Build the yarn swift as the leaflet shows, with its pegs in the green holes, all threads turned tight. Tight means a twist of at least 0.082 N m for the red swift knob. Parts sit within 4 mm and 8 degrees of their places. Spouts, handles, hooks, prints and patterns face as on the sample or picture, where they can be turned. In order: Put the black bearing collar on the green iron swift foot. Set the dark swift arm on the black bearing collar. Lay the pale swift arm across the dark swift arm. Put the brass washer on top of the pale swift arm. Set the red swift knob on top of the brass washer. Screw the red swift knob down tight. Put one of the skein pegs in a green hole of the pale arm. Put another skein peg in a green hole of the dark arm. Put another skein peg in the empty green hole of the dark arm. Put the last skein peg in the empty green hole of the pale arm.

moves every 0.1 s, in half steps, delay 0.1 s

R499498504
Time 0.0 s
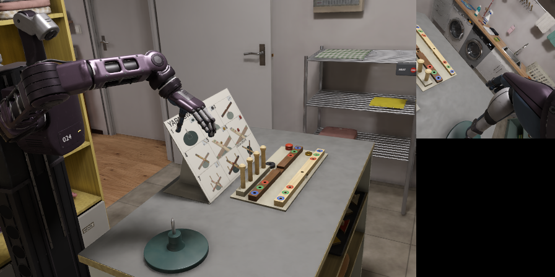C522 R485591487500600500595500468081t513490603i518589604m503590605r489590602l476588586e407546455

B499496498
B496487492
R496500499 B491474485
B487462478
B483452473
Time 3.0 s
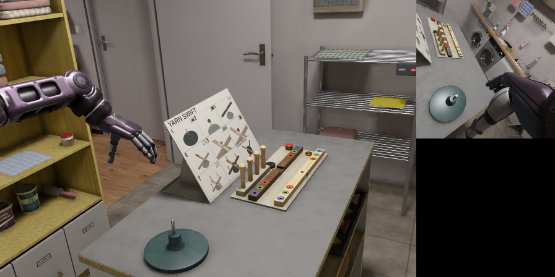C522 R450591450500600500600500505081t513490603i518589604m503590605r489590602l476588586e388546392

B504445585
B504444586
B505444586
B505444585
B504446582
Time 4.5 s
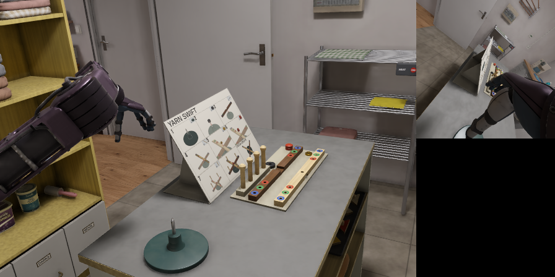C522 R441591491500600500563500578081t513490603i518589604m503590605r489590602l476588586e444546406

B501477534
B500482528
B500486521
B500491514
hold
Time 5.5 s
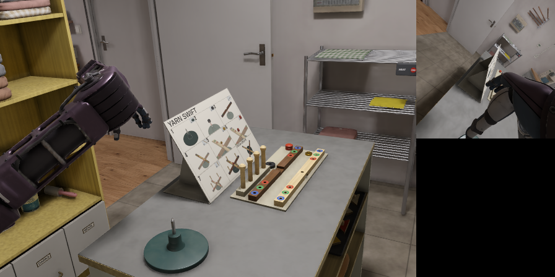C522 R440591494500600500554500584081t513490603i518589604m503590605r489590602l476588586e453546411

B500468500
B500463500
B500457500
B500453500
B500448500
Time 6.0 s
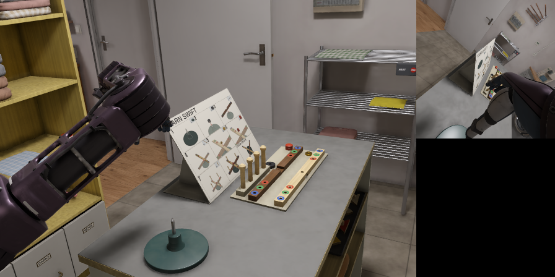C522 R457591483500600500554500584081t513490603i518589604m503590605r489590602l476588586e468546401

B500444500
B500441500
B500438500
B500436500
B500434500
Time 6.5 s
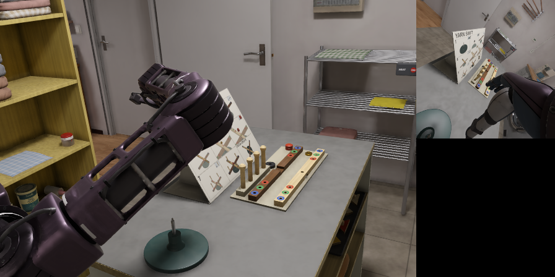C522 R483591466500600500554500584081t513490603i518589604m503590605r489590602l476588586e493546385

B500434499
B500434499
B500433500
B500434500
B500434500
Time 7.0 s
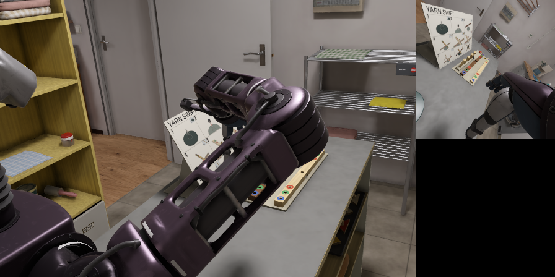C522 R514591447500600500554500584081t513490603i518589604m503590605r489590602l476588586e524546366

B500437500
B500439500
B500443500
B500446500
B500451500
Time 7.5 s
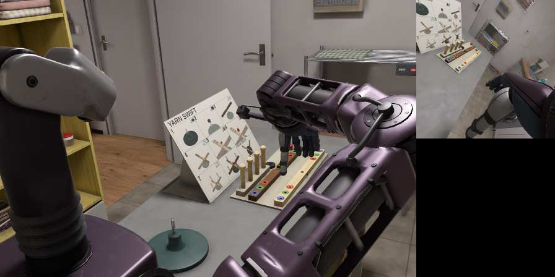C522 R541591429500600500554500584081t513490603i518589604m503590605r489590602l476588586e552546348

B500455499
B500461500
B500466500
B500471500
B500477500
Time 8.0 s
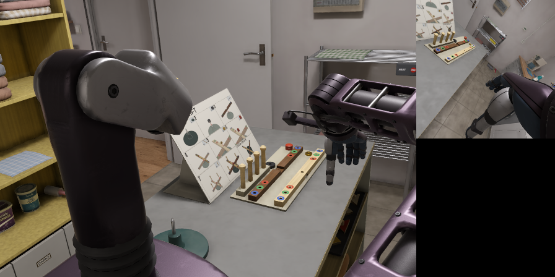C522 R560591418500600500554500584081t513490603i518589604m503590605r489590602l476588586e571546335

B500483500
B500490500
B500495500
B500497503
B500495509
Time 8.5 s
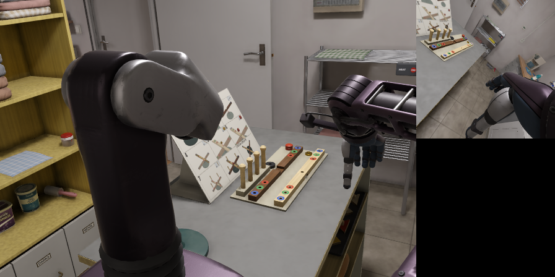C522 R565591414500600500554500584081t513490603i518589604m503590605r489590602l476588586e578546331

B500490517
B500485523
B501481530
B501477536
B501473542
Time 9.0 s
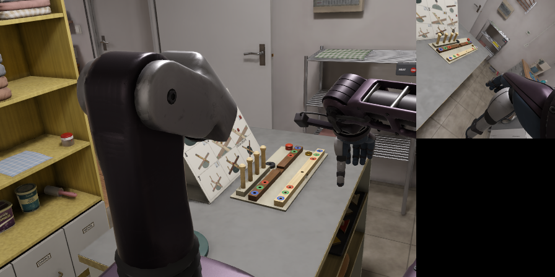C522 R562591417500600500547500588081t513490603i518589604m503590605r489590602l476588586e581546334

B501469548
B502466555
B502463559
B502460564
B503457568
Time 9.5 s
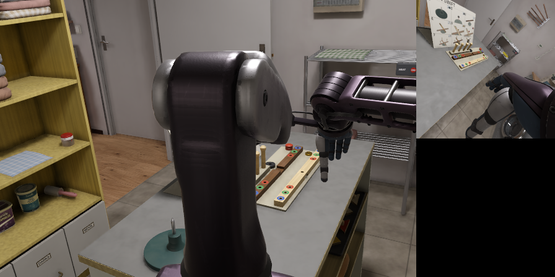C522 R553591424500600500529500596081t513490603i518589604m503590605r489590602l476588586e588546345

B503455572
B503452576
B503450580
B504449581
B504448582
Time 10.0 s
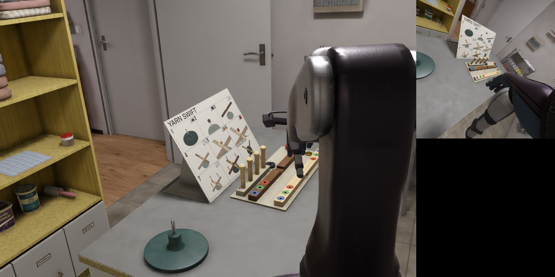C522 R539591429500600500501500600081t513490603i518589604m503590605r489590602l476588586e594546363

B504447584
B505446586
B505447585
B504446586
B504447584
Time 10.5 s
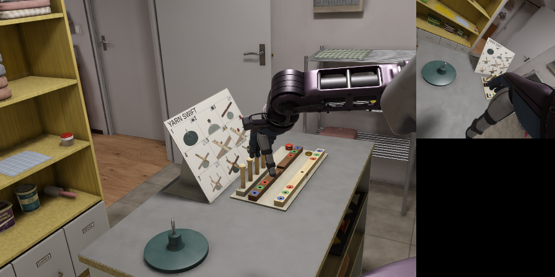C522 R522591431500600500469500595081t513490603i518589604m503590605r489590602l476588586e594546386

B504447584
B504450581
B504451579
B503453576
B503454572
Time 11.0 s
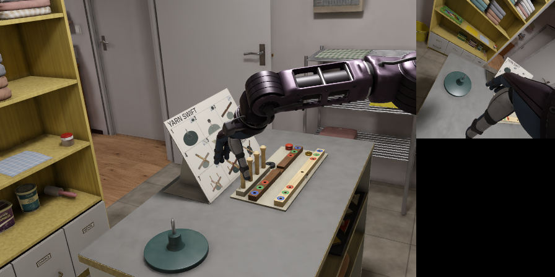C522 R505591427500600500442500582081t513490603i518589604m503590605r489590602l476588586e588546406

B503457568
B502460564
B502463559
B502466553
B502470548
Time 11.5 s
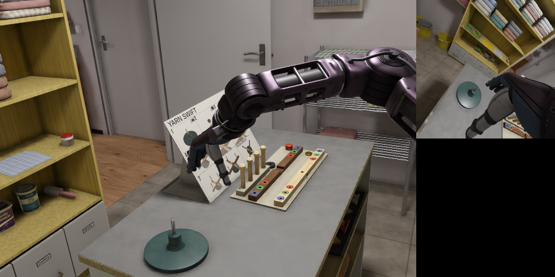C522 R493591421500600500424500565081t513490603i518589604m503590605r489590602l476588586e578546421

B501474543
B500477537
B500481530
B500485523
B500490516
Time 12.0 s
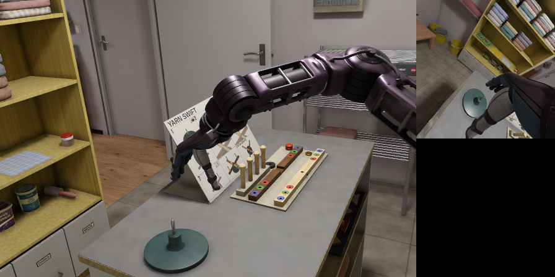C522 R487591416500600500416500554081t513490603i518589604m503590605r489590602l476588586e571546428

B500494510
B500496504
B500493500
B500485499
B500475500
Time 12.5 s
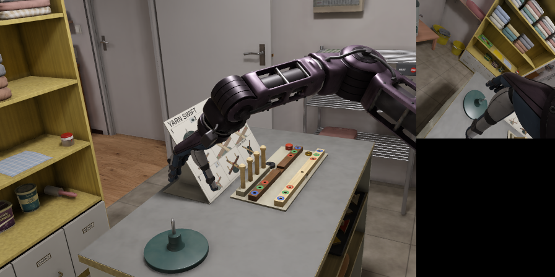C522 R487591416500600500414500552081t513490603i518589604m503590605r489590602l476588586e570546431

B500465501
B500456501
B500449501
B500444501
B500441501
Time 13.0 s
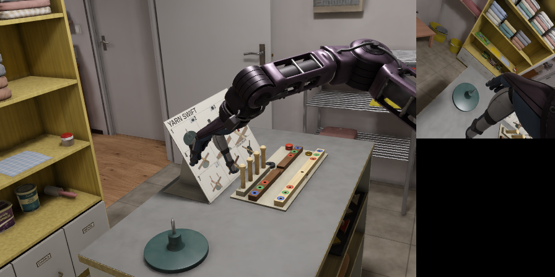C522 R498591435500600500414500552081t513490603i518589604m503590605r489590602l476588586e580546447

B500439500
B500438500
B500439501
B500441501
B500445501
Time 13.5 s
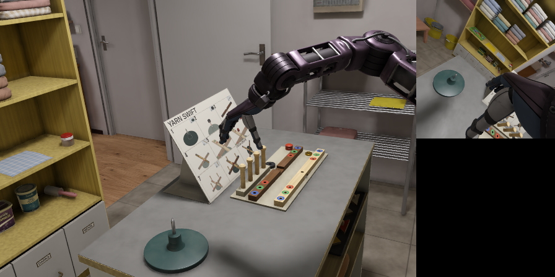C522 R515591463500600500414500551081t513490603i518589604m503590605r489590602l476588586e597546475

B500451501
B500459500
B500468500
B500477500
B500486501
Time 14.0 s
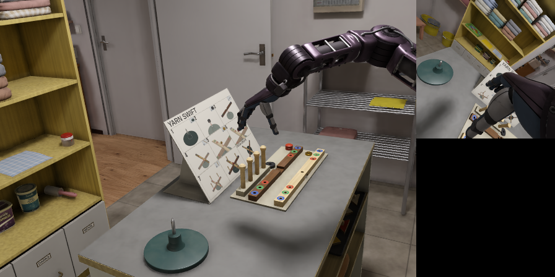C522 R527591482500600500414500551081t513490603i518589604m503590605r489590602l476588586e609546496

hold
hold
hold
hold
hold
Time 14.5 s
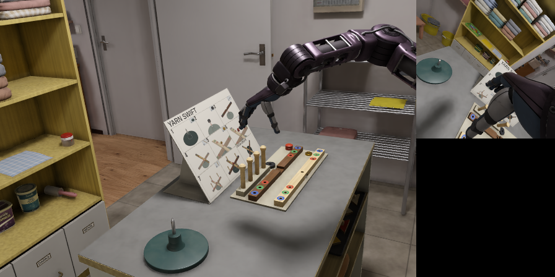C522 R527591483500600500414500551081t513490603i518589604m503590605r489590602l476588586e610546499

hold
hold
hold
hold
R502502492494502501500
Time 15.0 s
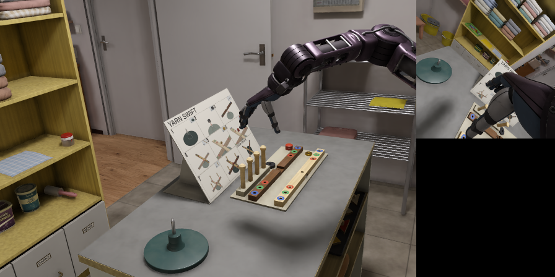C522 R528591484500600500414500551081t513490603i518589604m503590605r489590602l476588586e611546499

R500506484481506504500
R497510469463512508500e506512511
R494512454444518510500e511518517
R493508441424526512500e512524521
R490498432403534511500e517532526
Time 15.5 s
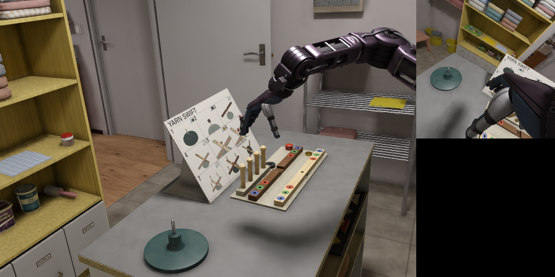C522 R527593476494596472419511557081t513490603i518589604m503590605r489590602l476588586e612548501

R486480433387544510500e520538529
R482460441370556506500e524544532
R478438460352566500500e529548535
R475418492338572493500e535552536
R474408535325576484500e541556536
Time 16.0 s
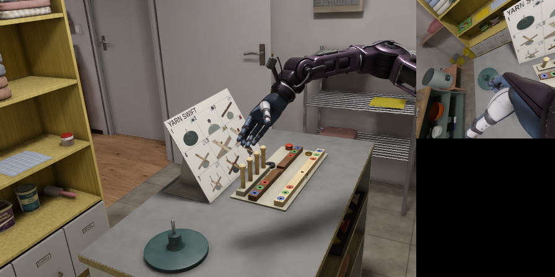C522 R521582462460526412443568546081t513490603i518589604m503590605r489590602l476588586e616557508

R475412585315580477500
R483430633305582473500
R494460675297582472500
R513502702295580475500
R535546713294580479500
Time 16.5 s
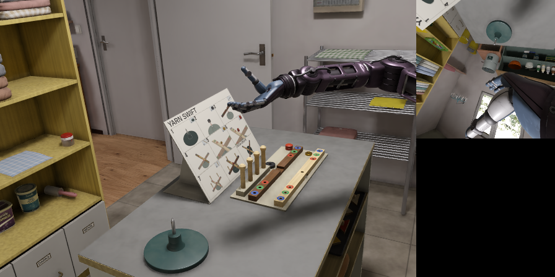C522 R515564493415448499458570442081t513490603i518589604m503590605r489590602l476588586e627570516

R561588706299580484500
R584618685308582490500e564544514
R603640654319584495500e561532510
R615646620334588498500
R622642588355590497500
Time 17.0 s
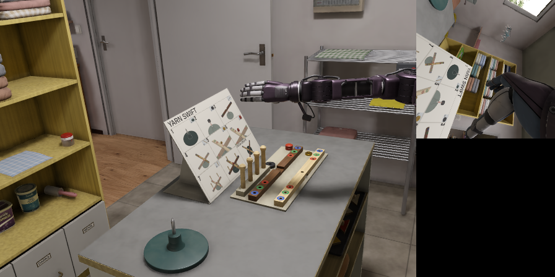C522 R534592541448540575415466459081t513490603i518589604m503590605r489590602l476588586e642581520

R622630558377588493500
R616614532395580491500
R604596511412572491500
R593576498428564490500
R578558491443554489500
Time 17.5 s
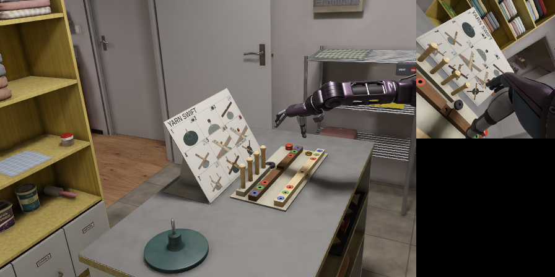C522 R563623551490596527419477554081t513490603i518589604m503590605r489590602l476588586e653586520

R560540487457540490500
R539526488471528494500
R523514491485516495500
hold
hold
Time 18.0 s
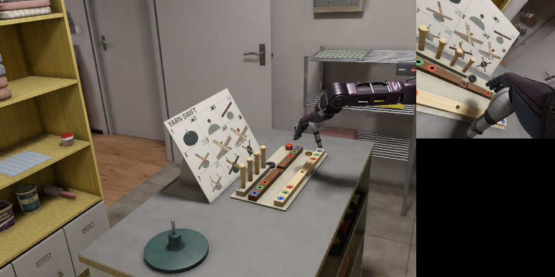C522 R575631548500600500437500578081t513490603i518589604m503590605r489590602l476588586e657586520

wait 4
R499498496
hold
hold
hold
R500496498
R500486498e500488500
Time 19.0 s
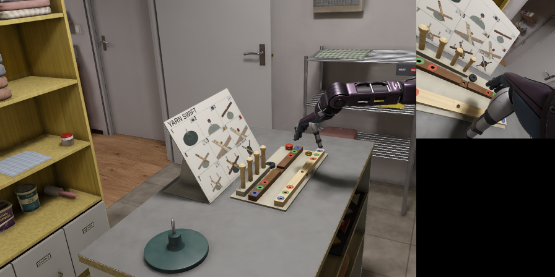C522 R575631548500600500437500577081t513490603i518589604m503590605r489590602l476588586e657586520

R500468498e500472500
R500452498e500458500
R501442496e502452500
R501450496e502456500
R500458498e500464500
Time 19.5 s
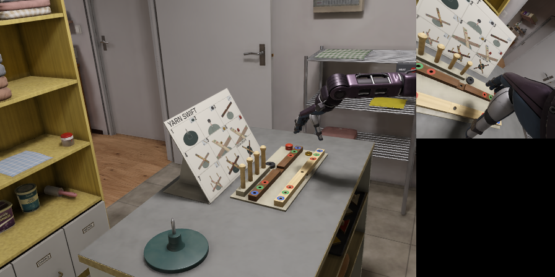C522 R575623548500600500437500577081t513490603i518589604m503590605r489590602l476588586e657579520

R500462498e500464500
R498462498e500462500
R499468496e502464498
Re500472500
R500494498
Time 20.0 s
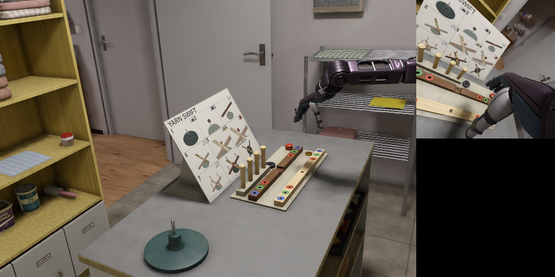C522 R575613548500600500437500577081t513490603i518589604m503590605r489590602l476588586e657570520

hold
hold
hold
hold
B501499503
B504497513
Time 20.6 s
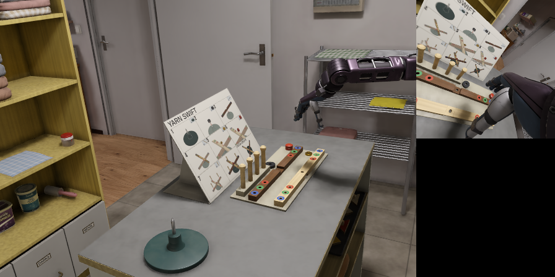C522 R575613548500600500437500577081t513490603i518589604m503590605r489590602l476588586e657568520

B509494528
B513490543
B517487555
B520486564
B523485570
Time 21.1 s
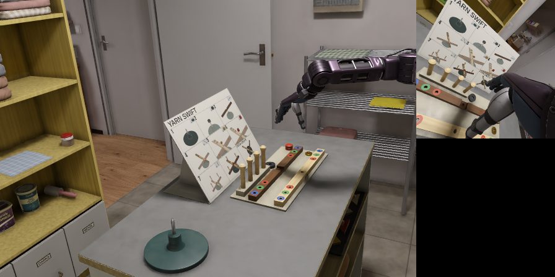C522 R555613544500600500428500569081t513490603i518589604m503590605r489590602l476588586e640568526

R497498495500500500500 B523484572
B522484570
B520486564
B518488556
R503498497 B514490543
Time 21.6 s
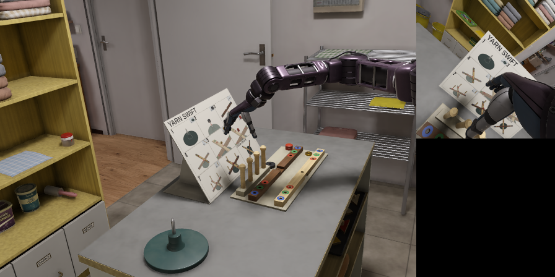C522 R514613529500600500413500549081t513490603i518589604m503590605r489590602l476588586e601568534

B509493529
B504497514
hold
hold
hold
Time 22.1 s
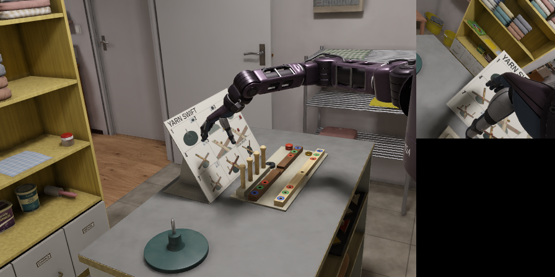C522 R500613521500600500408500540081t513490603i518589604m503590605r489590602l476588586e586568534

hold
hold
hold
Ri501500500r500487501l500496502
Ri502500500m501500500r500463494l502476506
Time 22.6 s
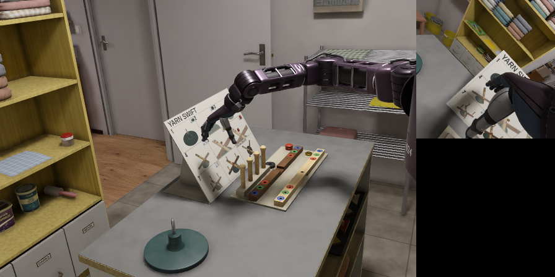C522 R500613521500600500408500540081t513490603i518589604m503590605r489590602l476588586e587568534

Rm502500500r502447471l505451493
Rr502458456l506450469
Rr502482463l504470462
Rr501496482l501492471
Rr500500496
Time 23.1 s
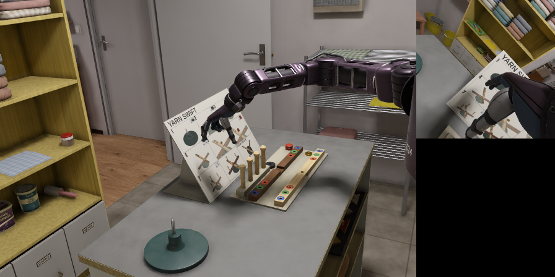C522 R500613521500600500408500540081t513490603i520589604m505590605r491534563l482532563e587568534

R502496498t500503501i500496501m500496500r500500496l500501495
R504486501500502500500t500512501i500485501m500488500
R509472506500504500500m500488500r500500497
R527478524500514500500t500513500i500489500m500488500
R547496545500526500500t500509500m500495500
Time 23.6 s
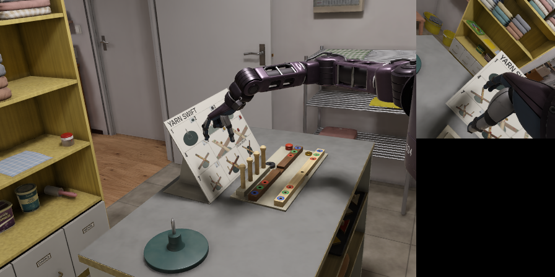C522 R501610522500600500409500541067t513499605i520576606m505580605r492534556l482533550e587568534

R562520563500536500500t500506500i500497500m500495500
R568534570500540500500t500504500i500499500m500499500
R570546571500540500500t500511500i500495500m500495500r500500499l501500499
R568550570500540500500t500502500i500499500m500499500r500500499l501500500
R567552568500540500500t500498500m500498500r500500501
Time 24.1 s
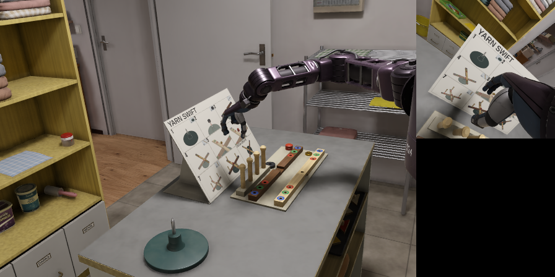C522 R515615537500600500424500565050t513509605i520571605m505573605r492534555l482533550e599567538

R568552570502540500500r500500501
R568552570502540500500
R568552570500540498500t500499500
R563554565500538500500
R558558560500536500500
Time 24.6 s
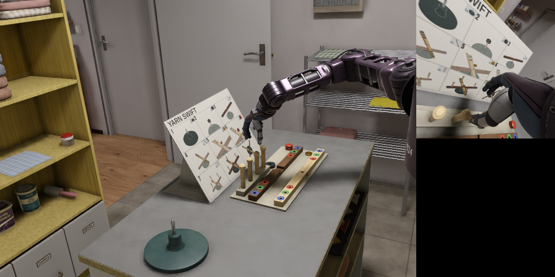C522 R531628554500600500450500587051t513508605i520571605m505571605r492534556l482533550e610567539

R551560554500530500500
R545562547500526498500
R537564537502522498500
R527566526502516500500
R515560516500510500500
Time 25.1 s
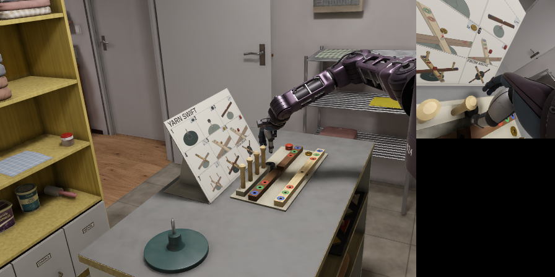C522 R544644567500600500473500596051t513508605i520571605m505571605r492534556l482533550e611568539

R507550506
R502532500
R500518498
hold
hold
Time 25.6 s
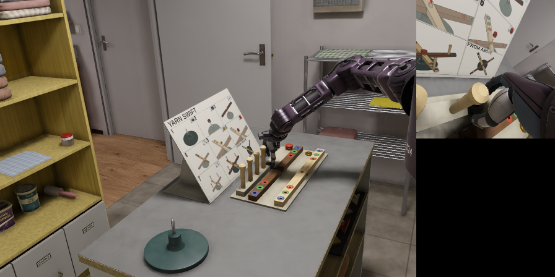C522 R546655570500600500477500597051t513508605i520571605m505571605r492534556l482533550e607572538

hold
R500498498
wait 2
R500510500
R500520502502500500500
R500526502
R500524500
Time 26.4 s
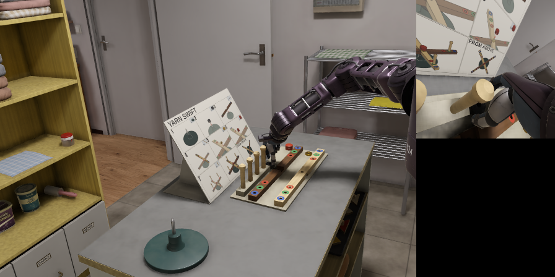C522 R546657570500600500477500597051t513508605i520571605m505571605r492534556l482533550e606573538

R500516498
hold
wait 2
Rt500505500i500495500m500495500
hold
Rm500495500
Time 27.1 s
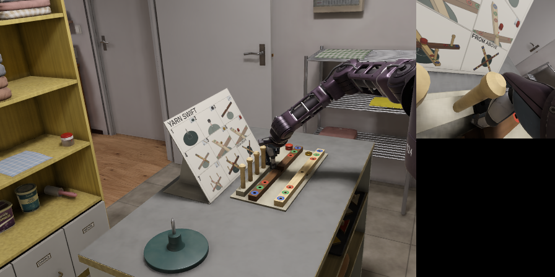C522 R546660570500600500477500597049t513509605i520570605m505570605r492534556l482533550e605575538

Rt500504500i500495500m500495500
Rt500504500i500495500m500495500
Rt500504500i500495500m500495500
Rt500504500i500495500m500495500
Rt500499500i500494500m500499500
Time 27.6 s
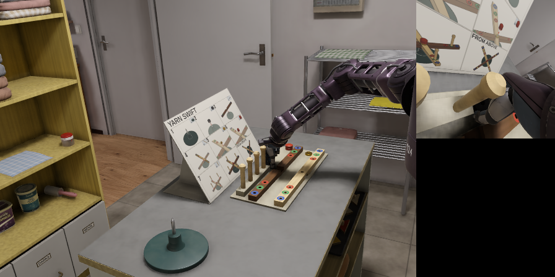C522 R546660570500600500477500597035t513515605i520562606m505562606r492534556l482533550e605575538

Rt500503499i500498499m500498499
Rt500509498i500498499m500497498r500500498l500500499
Rt501516497i500496499m500494498l500500498
Ri499495499r500500497
Ri499493499m500493499l501500498
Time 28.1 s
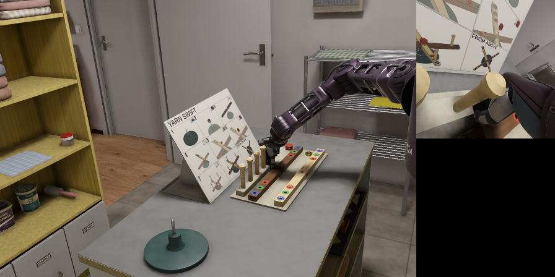C522 R546660570500600500477500597033t513516604i520560605m505561605r492534555l482533549e605575538

Rm500492498r500500498l501500498
Rr500500498
Rr500500498l500500498
hold
R500496498r500500498l500500498
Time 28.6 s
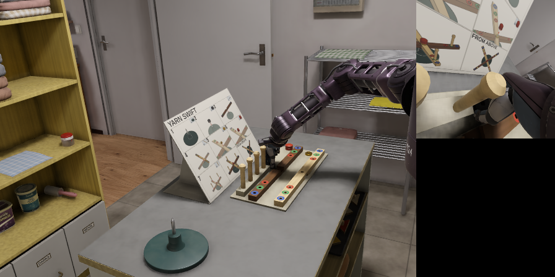C522 R546660570500600500477500597032t513516604i520560605m505561605r492533551l483533546e605575538

R500480498
R500456498
R498426498r500501498l500501499
R497402495
R488386489500498500500
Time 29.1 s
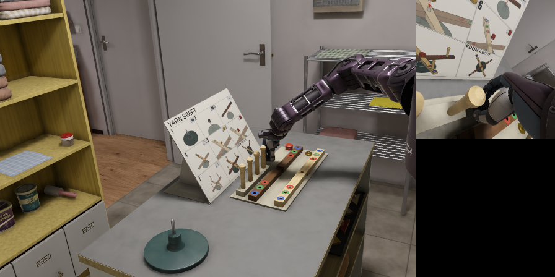C522 R545650570500600501477499597032t513516604i520560605m505561605r492534549l482534544e608572538

R475384482500496500500
R454396469500492500500
R434416457500488500500r500501499l500501499
R416442443500484500500
R406466432500484500500e430512493
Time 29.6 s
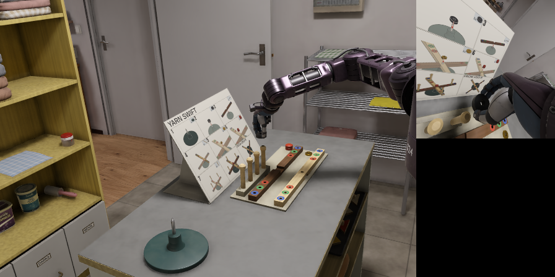C522 R535626564500600501471499596032t513516604i520560605m505561605r492535548l482535543e611566539

R405480422500482500500e423512487
R408482416500482500500r499501499e422510483
R416486410500480500500e425512479
R421488405500480500500e424510475
R426490402500480500500e428496474
